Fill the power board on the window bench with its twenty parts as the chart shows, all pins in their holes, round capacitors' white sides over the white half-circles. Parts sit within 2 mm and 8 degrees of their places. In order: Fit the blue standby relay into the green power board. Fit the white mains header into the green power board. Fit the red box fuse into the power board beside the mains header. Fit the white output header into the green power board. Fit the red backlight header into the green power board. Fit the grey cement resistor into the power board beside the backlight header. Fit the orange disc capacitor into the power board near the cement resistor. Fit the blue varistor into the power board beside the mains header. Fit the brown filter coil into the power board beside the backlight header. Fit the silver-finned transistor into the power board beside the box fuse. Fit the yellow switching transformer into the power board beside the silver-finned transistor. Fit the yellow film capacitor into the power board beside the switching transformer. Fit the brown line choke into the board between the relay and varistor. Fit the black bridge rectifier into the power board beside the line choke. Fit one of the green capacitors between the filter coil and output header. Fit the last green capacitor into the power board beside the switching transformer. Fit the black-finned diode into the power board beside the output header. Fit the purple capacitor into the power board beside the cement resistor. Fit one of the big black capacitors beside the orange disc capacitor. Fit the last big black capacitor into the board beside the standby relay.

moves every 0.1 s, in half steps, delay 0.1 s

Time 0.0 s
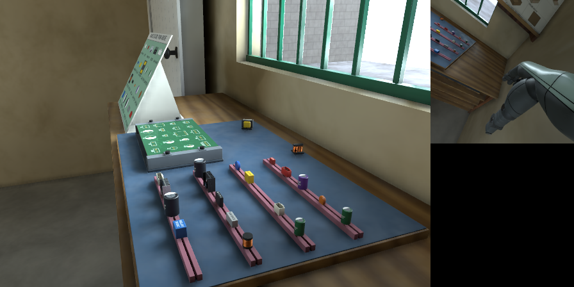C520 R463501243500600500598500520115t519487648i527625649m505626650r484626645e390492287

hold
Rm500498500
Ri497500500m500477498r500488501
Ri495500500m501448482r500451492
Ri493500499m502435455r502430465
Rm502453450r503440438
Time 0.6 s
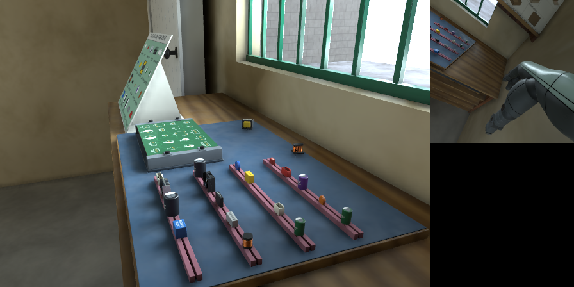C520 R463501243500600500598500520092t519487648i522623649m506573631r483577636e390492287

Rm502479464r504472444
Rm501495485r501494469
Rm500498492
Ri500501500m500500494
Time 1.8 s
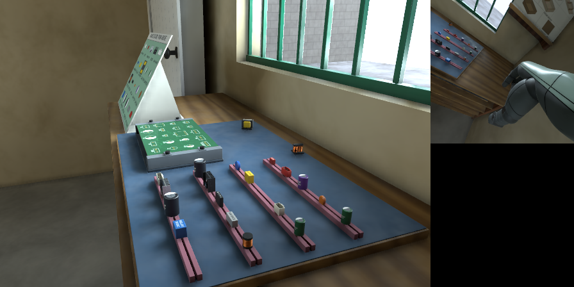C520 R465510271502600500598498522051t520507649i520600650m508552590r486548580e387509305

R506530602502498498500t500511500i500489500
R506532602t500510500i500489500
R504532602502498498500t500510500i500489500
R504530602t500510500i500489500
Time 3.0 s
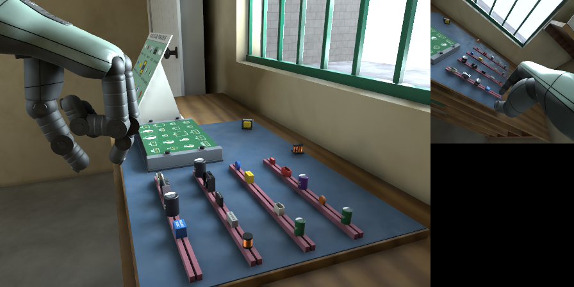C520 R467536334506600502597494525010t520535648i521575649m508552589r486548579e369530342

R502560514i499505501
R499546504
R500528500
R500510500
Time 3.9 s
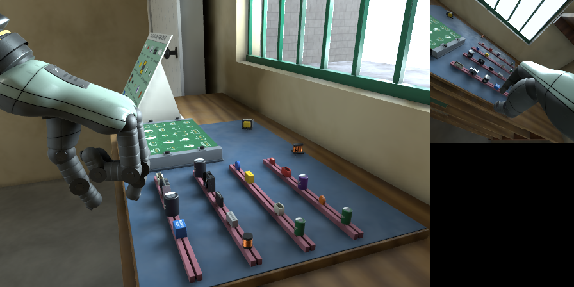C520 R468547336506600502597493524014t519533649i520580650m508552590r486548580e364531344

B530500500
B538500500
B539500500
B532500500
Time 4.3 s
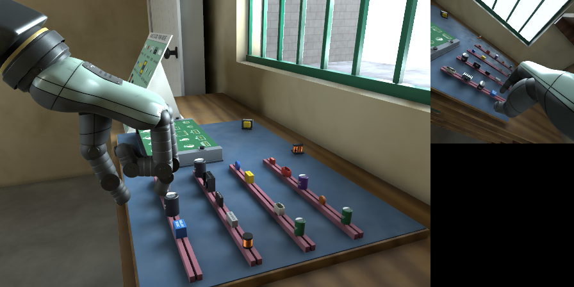C520 R481547339506600502597493524014t519533649i520580650m508552590r486548580e378531347

B518500500
hold
hold
hold
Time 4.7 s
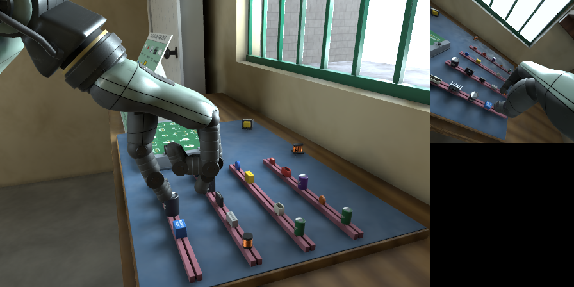C520 R487547340506600502597494525014t519533649i520580650m508552590r486548580e383531348

hold
R504506501
R502520500
R498536502
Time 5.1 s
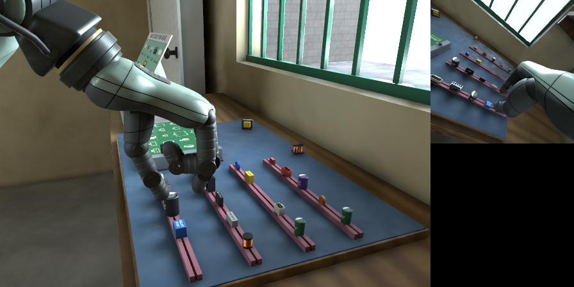C520 R488548340506600502597493525014t519533649i520580650m508552590r486548580e382531348

R500544502500502500500
R502544502
R502534500
R500522500t500502500i500499500
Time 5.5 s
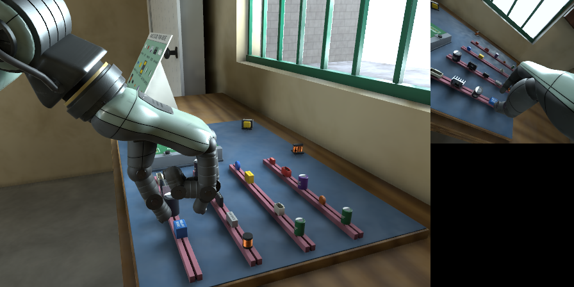C520 R488557340506600502597494524014t519533649i520580650m508552590r486548580e379532349

R500516500t500501500
R500516500t500503500i500498500
R500512500t500501500
R500508500t501505499i501495499m500500498r500500498
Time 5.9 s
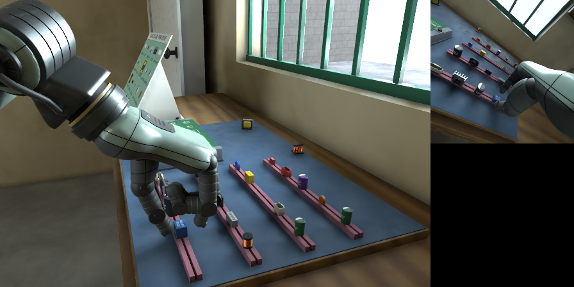C520 R488561340506600502597494524012t519535649i520578650m508552590r486548580e378533350

R500504500t500501500i500498500m500501500r501500500
Rt500502500i500498500m500501500r500500501
Rt500504499i500497499m500500498r500500498
Rt500505499i500495499m500500496r500500496
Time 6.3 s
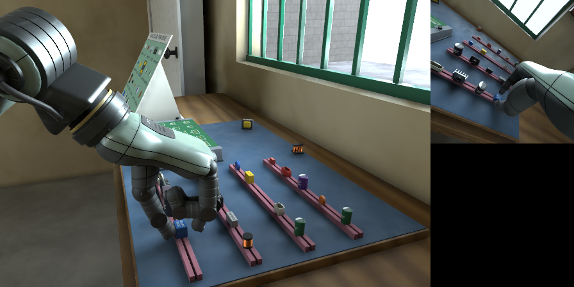C520 R488561340506600502597494524009t520536649i521576650m508553589r487548580e378533350

Rt500506499i501495499
Rm500500496r500500497
Ri500497499m500500496r500500497
Rt500505499r500500497
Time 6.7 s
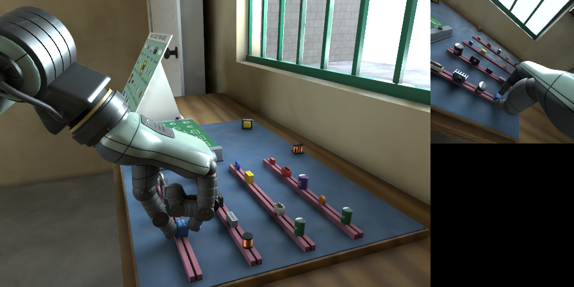C520 R487561340506600502597494524004t520539648i522571649m508553584r487548575e377533350

Rm500500496r500500497
Rm500500496r500501497
hold
Rr500501498
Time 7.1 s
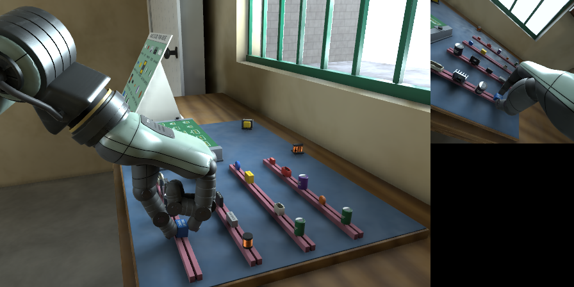C520 R487561340506600502597494524003t519539648i521571649m508553579r487549571e378533350

Rr500502499
hold
hold
R500480502t501505499
R499456508
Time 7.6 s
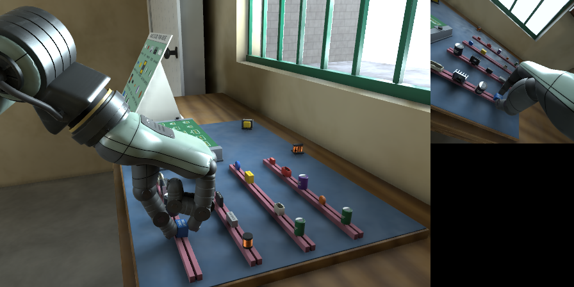C520 R487560340506600502597494524003t520540648i521571649m508553578r487551570e378533350

R492442529
R482440556500500498500i500497500
R473458579501498496500
R466478594503498496500i500496499
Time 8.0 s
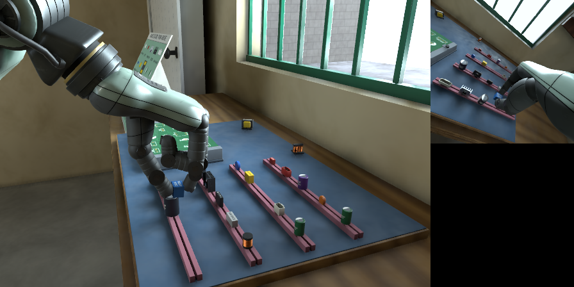C520 R484548351508600502597492524003t520541648i521572650m508553578r487551570e376533352

R466494600t500505499i501494499
R466498600503500496500
R466500600503498496500
R466502600505498497500
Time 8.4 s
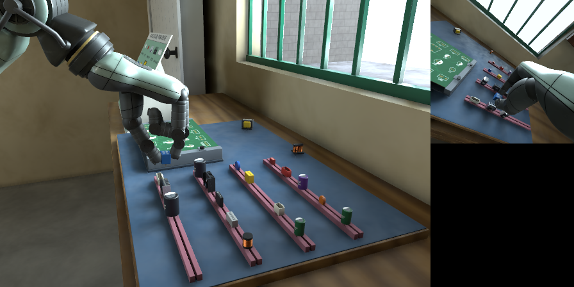C520 R476547374511599503596489524003t520540648i522571650m508553578r487551570e367534356

R466502600505498497500t501507498i501494498
R466500600505498497500
R466500600503498496500
R466500600503498496500
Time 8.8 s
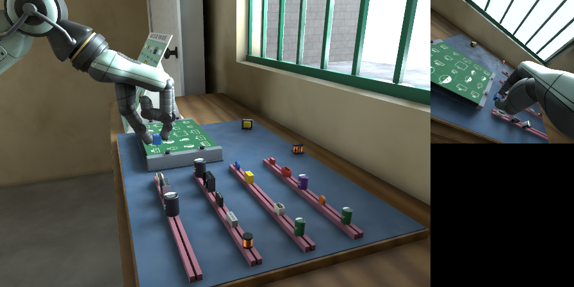C520 R469547396513599505596486525002t520541648i522571650m508553578r487551570e361535357

R465500602505498497500
R466502600505500497500
R466502600505498497500
R466502600505498497500
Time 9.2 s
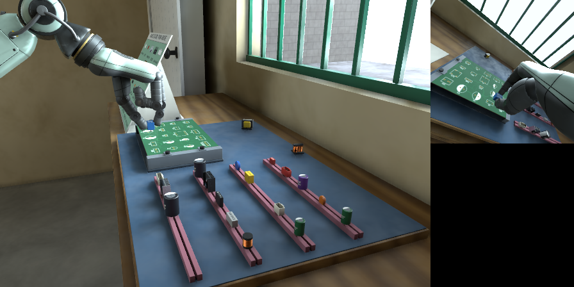C520 R461547418516598507595482525002t520541648i522571650m508553578r487551570e361535358

R466502600505498497500
R468504596503498496500
R472512583503498496500
R479520566
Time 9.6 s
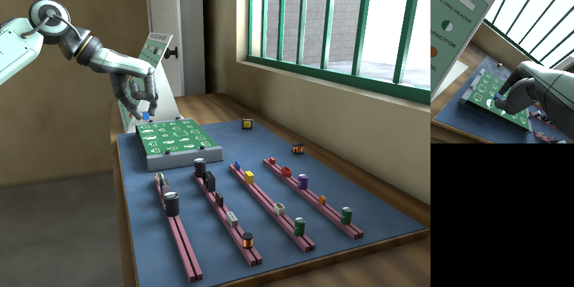C520 R455549439520598509594479525002t520541648i522571650m508553578r487551570e364534363

R486526538
R494528517502500500500
R497518506
hold
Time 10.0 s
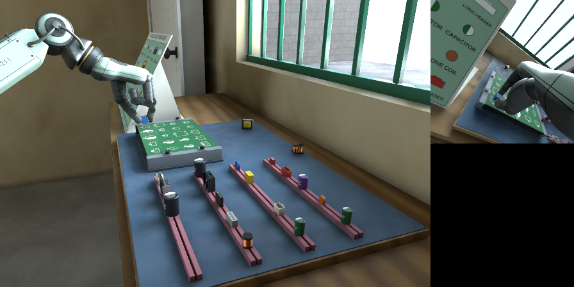C520 R453554445520598509594478525002t520541648i522571650m508553578r487551570e364534364

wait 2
R502502500
R504504501
R502508500
R500508500
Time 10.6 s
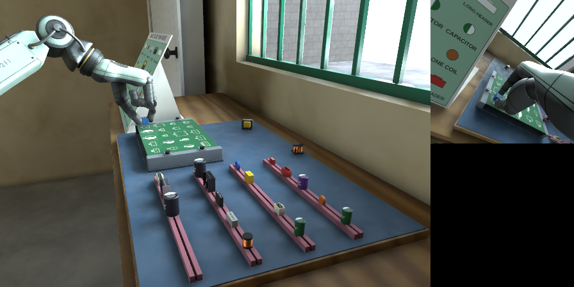C520 R453554445520598510594479525002t520541648i522571650m508553578r487551570e364534364

hold
hold
hold
Rt500503499i500497499
Rt500501500i500499500
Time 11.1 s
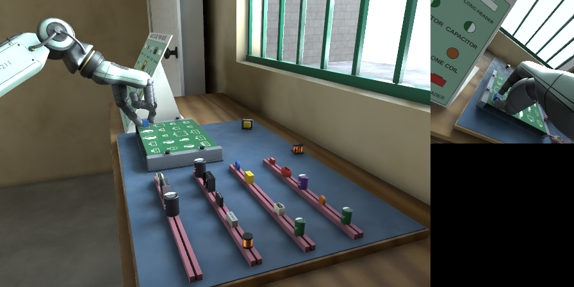C520 R453555445520598510594478525002t520540648i522571650m508553578r487551570e364534363

Rt500499500i500501500
hold
Rt500499500i500501500
Rt500499500i500502500
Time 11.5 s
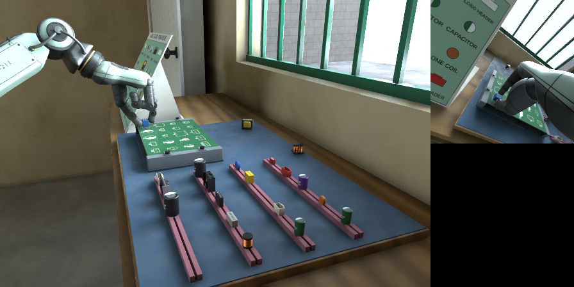C520 R453555445520598510594478525005t519539649i522572650m508553578r487551570e364534363

Rt500498500i499503500
hold
Rm500498504r500498504
Rt500499500i500501500m500498505r500498506
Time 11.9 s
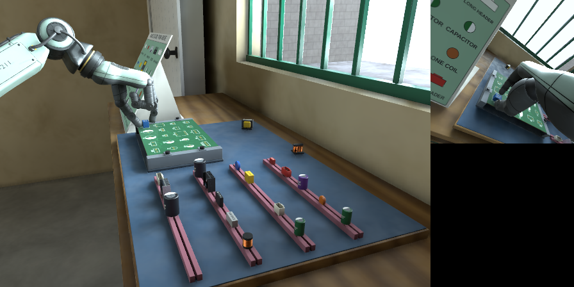C520 R453555445520598510594478525007t519537649i521575650m508553579r487551570e364534363

hold
Rm500500503r500499504
Rm500500503
hold
Rm500501502
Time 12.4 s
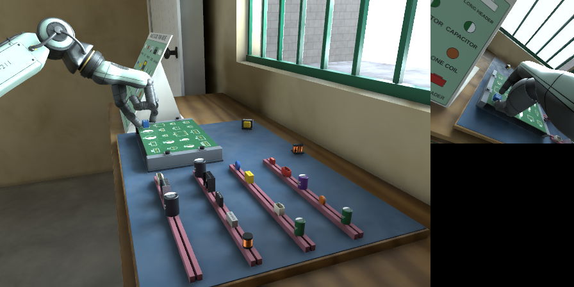C520 R453555445520598510594478525008t519537648i521576650m508551586r487548577e364534363

hold
Rm500501501
R503490496
R507474491
R522468473t500498500i499501500m500500502r500500501
R544476446500500502500r500500502
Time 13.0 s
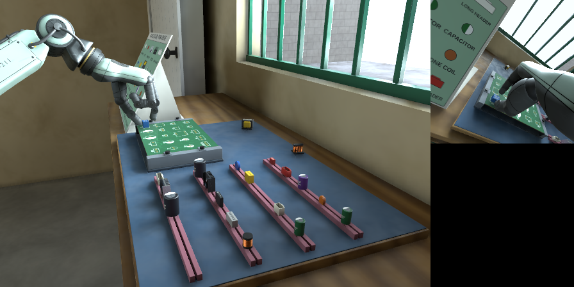C520 R454552443520598510594478525008t519537649i521576650m508552586r487548577e365534364

R559488424499502504500m500501502r500500502
R565496414497502504500i500501500m499501502r500500502
R565498414497502504500
R567500415497502504500
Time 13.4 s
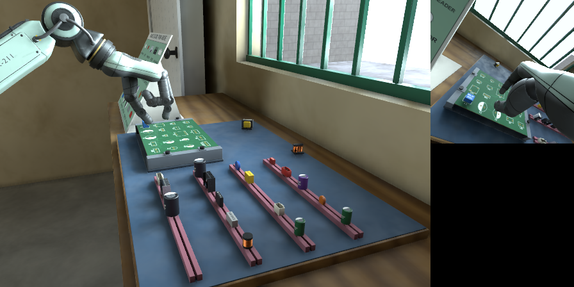C520 R467549427517598509595481525011t519535649i521577650m508553589r487548579e367534362

R566500417
R565500414498502502500
R565500414498502502500
R567500415497502504500
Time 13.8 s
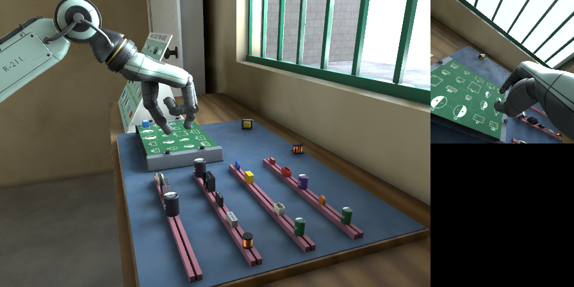C520 R481549408514599508596484524011t519535648i521577650m508553590r487548580e374533362

R565500414495502503500
R567498415496504501500
R567498415498504502500
R565500414498502502500
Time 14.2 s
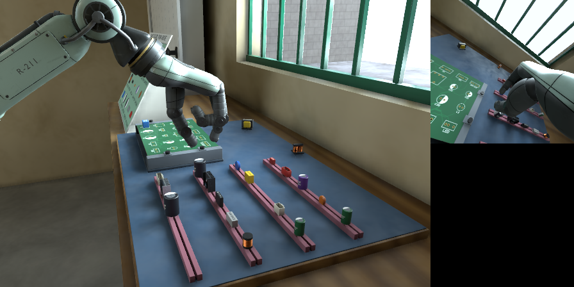C520 R496549389512599506596487523011t519535648i521578650m508553590r487548580e385531360

R565500414497502504500
R567500415
R567500415498502502500
R564504416496502501500
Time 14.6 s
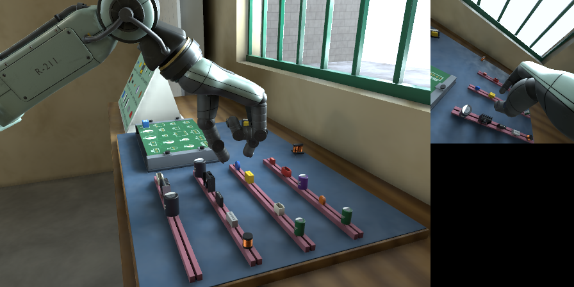C520 R510550370509599505597490522011t519535648i521578650m508553590r487548580e399526355

R557510425496502501500
R547520438498502502500
R532528458
R515532478
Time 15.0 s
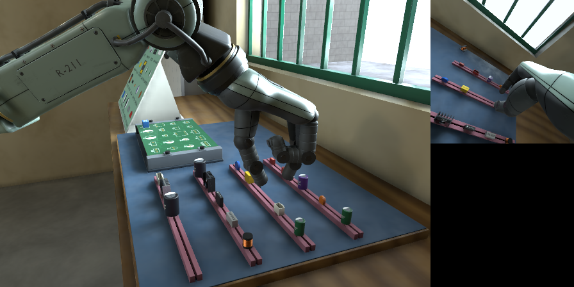C520 R522553354507600504597493522011t519535648i521578650m508553590r487548580e408521350

R503526494
R500512500
hold
hold
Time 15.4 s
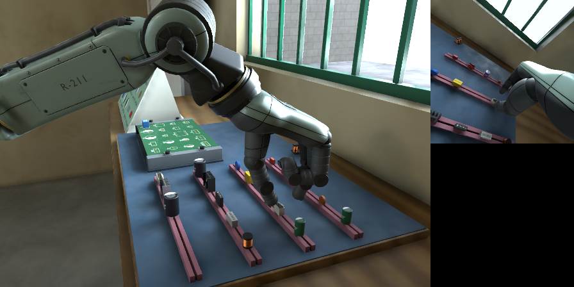C520 R523557353507600503597492521011t519535648i521578650m508553590r487548580e408522350

R498506500500502500500t500501500i500499500
R494512497i500498500
R494516499t500503499i500497499m500500499
R498516500t501505499i501495499m500500496r500500497
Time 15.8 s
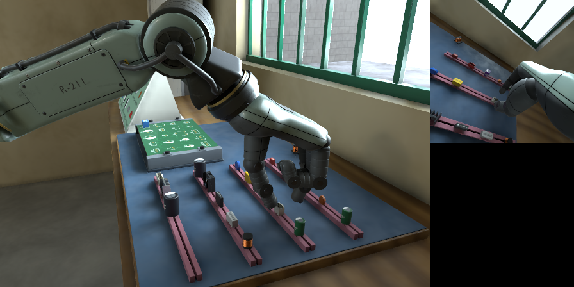C520 R523559352507600503598492521010t519536648i521576650m508553590r487548580e406522350

R500512500t500502500i500498500m501500500r499500500
R500506500t500499500i500501500m500500501
Rt500502499i500497499m500499500r500500499
R500500500t500500501i500499501m500500501r500500501
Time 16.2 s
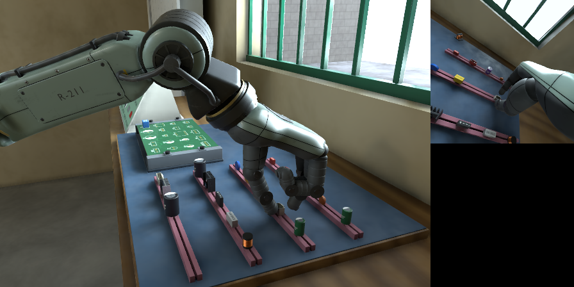C520 R523561352507600503598492521006t520538648i521574650m508553589r486548579e406523350

R500500500t500500501i499500500r501500500
Rt500503499i500497499m500500498r500500498
Rt500501500i500498500m500500501r500500501
Rt500504500i500498501r500500501
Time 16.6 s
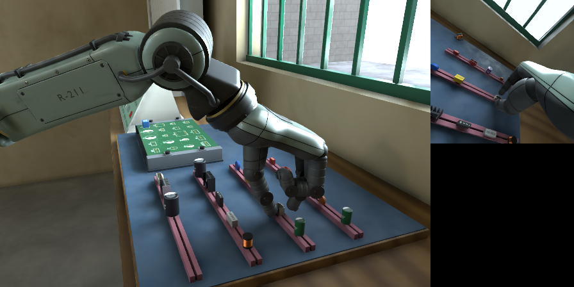C520 R523561352507600503598492521002t520540648i521571649m508553588r487548578e406523350

Rt500501501i500499501
Rt500503500i501496500
Rt500504500i501495500
Rt500502500i500497500
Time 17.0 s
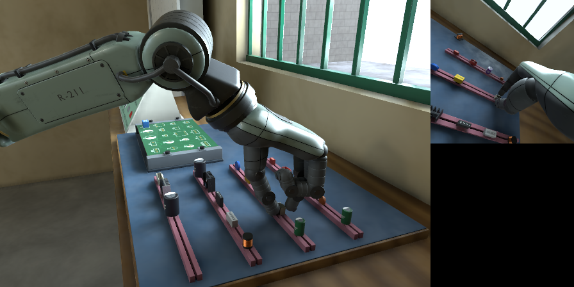C520 R523561352507600503598492521000t520542649i522569650m508552590r487548579e406523350

Rt500503499i500497499m500500499
Rt501506498i501494497m500499496r500500497
Rr500500496
Rt500507498i501493498m500500496
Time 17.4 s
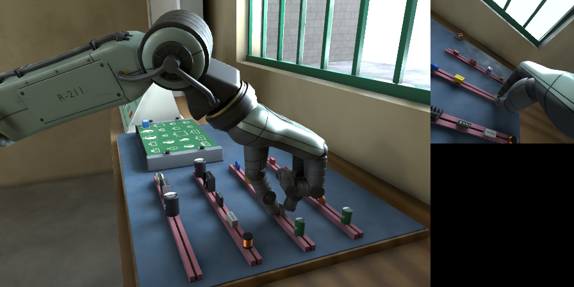C520 R523561352507600503598492521000t520543648i522568650m508552587r487548578e406523350

Rm500500496r500500497
Rm500500496r500500497
Rt501507498m500500496r500500497
Rm500500496r500501497
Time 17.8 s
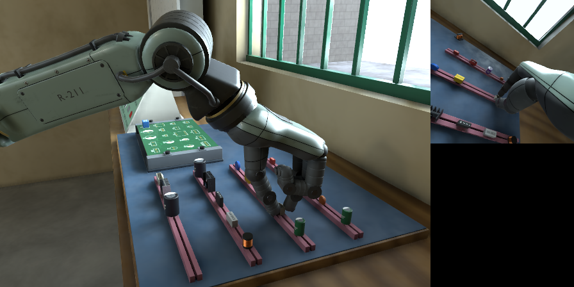C520 R523561352507600503598492521000t519543648i522568650m508552583r487548574e406523350

hold
R500496500m500501497r500501498
R497480504
R494462511r500501498
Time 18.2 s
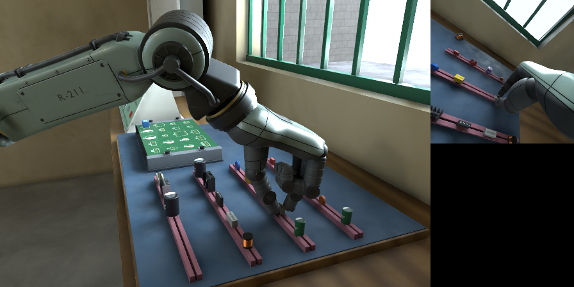C520 R522561352507600503598492521000t519543648i522568650m508553579r487550571e406522350

R485454536500502500500
R475458563
R466474584
R460490593500500500500
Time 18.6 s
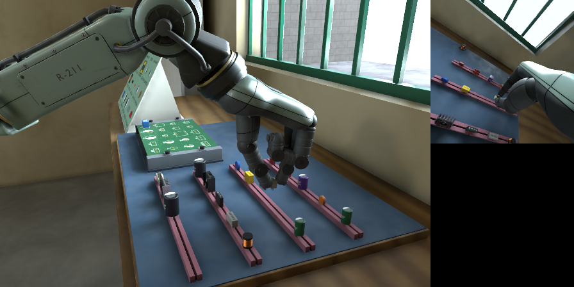C520 R518551362508600503598492520000t519543648i522568650m508553578r487550569e403524354

R458498595
R458500595502502500500
R460500595
R458500595502500498500
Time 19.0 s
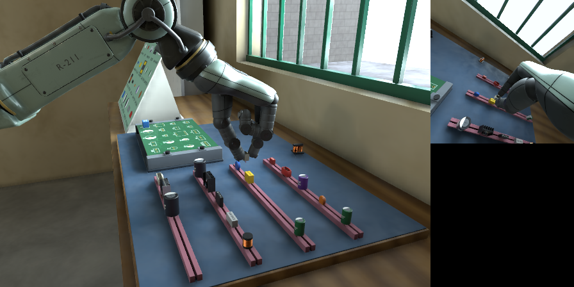C520 R509551383508600503598491518000t519543648i522568650m508553578r487550569e395527361

R458500595
R458500595
R460500595502500500500
R460502595
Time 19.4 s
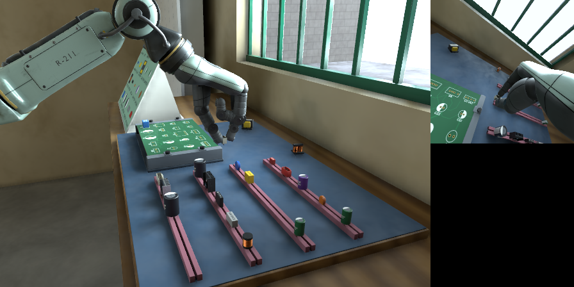C520 R500551404509599504598490518000t519543648i522568650m508553578r487550569e390529367

R460500595502502500500
R460498595
R458500595502500498500
R458502595
